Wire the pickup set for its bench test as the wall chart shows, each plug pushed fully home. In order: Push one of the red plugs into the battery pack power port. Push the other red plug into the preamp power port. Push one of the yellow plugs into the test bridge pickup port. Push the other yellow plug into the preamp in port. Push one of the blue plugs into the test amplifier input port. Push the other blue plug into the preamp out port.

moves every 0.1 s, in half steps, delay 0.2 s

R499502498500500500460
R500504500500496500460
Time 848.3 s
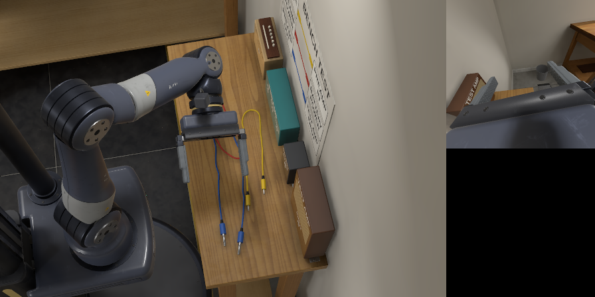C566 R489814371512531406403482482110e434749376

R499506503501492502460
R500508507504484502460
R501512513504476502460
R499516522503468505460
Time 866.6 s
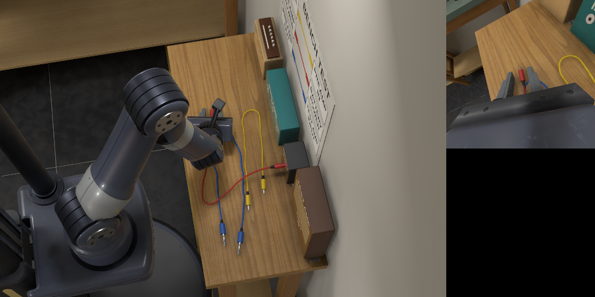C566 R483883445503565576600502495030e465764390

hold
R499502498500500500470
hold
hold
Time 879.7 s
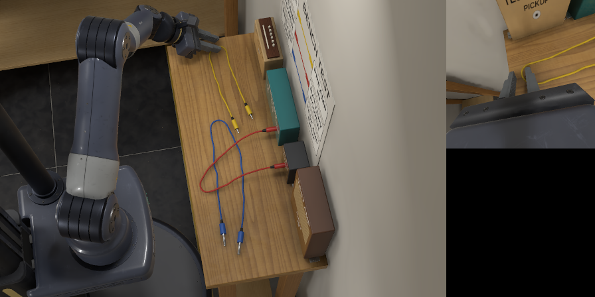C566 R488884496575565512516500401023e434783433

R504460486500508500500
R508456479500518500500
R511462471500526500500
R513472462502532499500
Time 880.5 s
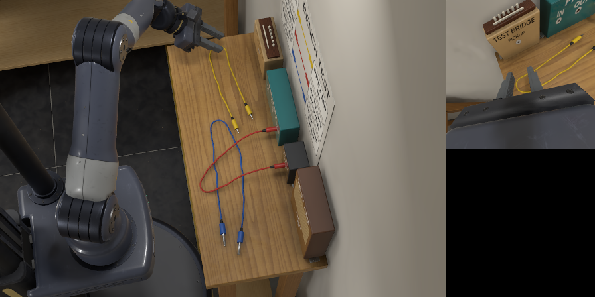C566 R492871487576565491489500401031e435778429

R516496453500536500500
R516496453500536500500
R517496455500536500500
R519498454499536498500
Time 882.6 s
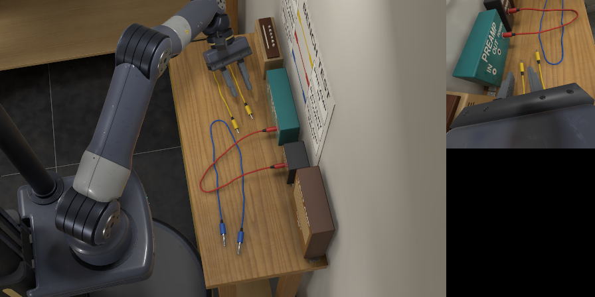C566 R505876452533564430410500457031e455790431

R511532475501508502500
R504528484
R502522492
R501516497
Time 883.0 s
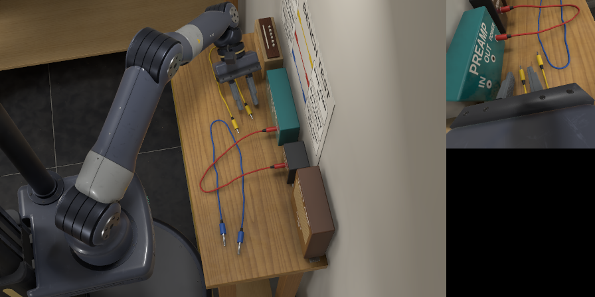C566 R508882446527564428407499463031e459792431

R499510498
hold
R499502498
R499502498500500500470
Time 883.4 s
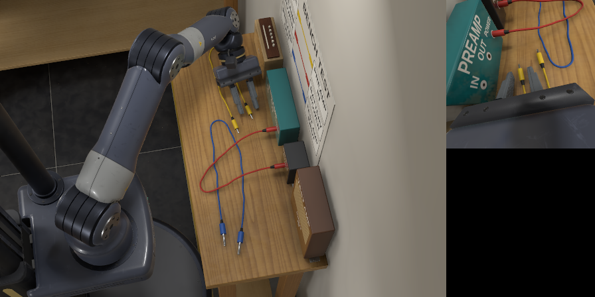C566 R508884446528564428407499463031e459793431

hold
hold
hold
hold
hold
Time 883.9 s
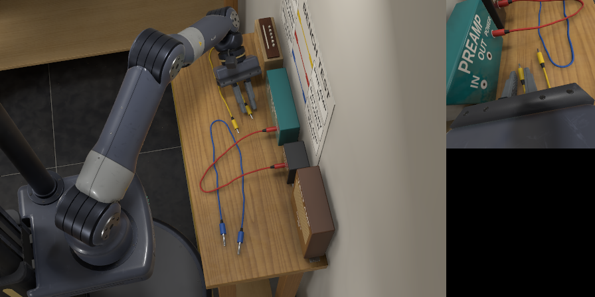C566 R508884446528564428407499463011e459793431

hold
hold
R499492498
R499480498
R498464501502498499500
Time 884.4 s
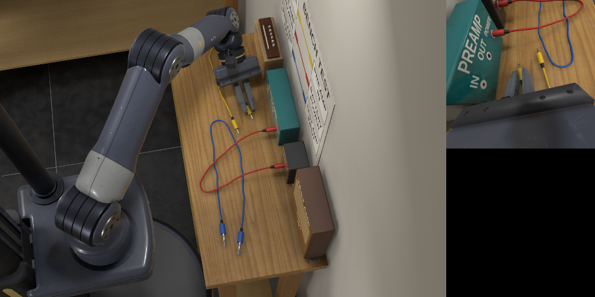C566 R508883446528564428407499463010e459793431

R497454506500492500500
R495452515500482500500
R494458522500474500500
R491472528499468498500
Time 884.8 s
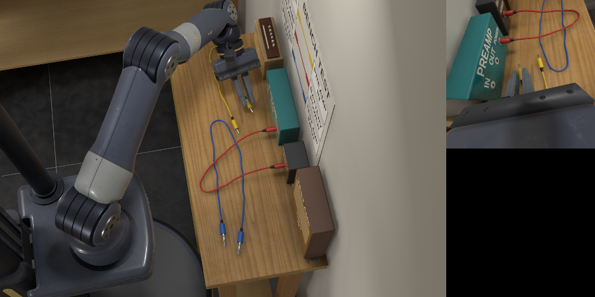C566 R507875448532564431410499457010e456787429

R490486534499464498500
R489496537500462500500
R489498537503462501500
R489500537502462499500
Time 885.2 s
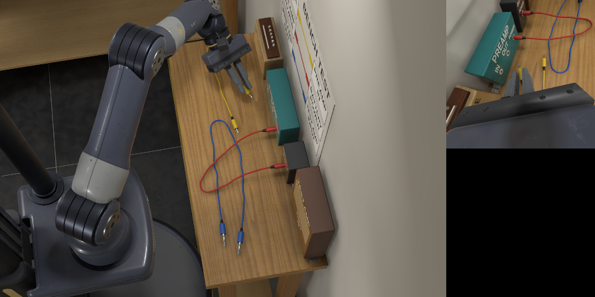C566 R506871456549564441424499435010e450783428

R491502536500462500500
R491502536500462500500
R491500536500462500500
R489500537500462500500
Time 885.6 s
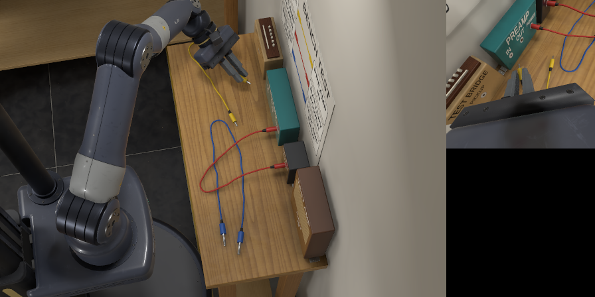C566 R504871464564564458445499416010e444779428

R489502537503462501500
R489502537503464501500
R492500537500462500500
R495504535500462500500
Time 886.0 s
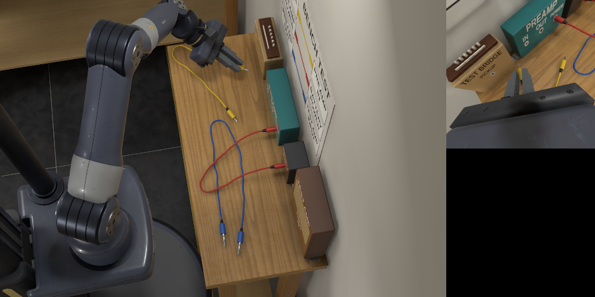C566 R502871472573565478471500404010e440776426

R499506533500462500500
R506508529500464500500
R511512526501464502500
R514514520501470502500
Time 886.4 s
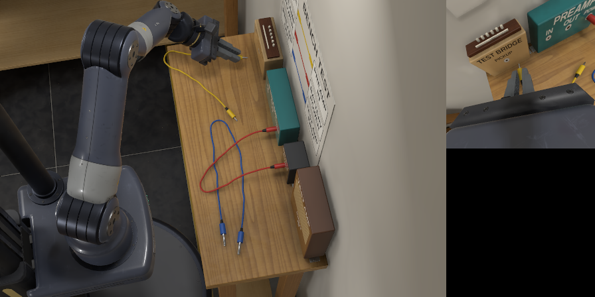C566 R502872480576565499499499400010e440774424

R514512512502478499500
R513512506502488499500
R508508502500496500500
R504504500
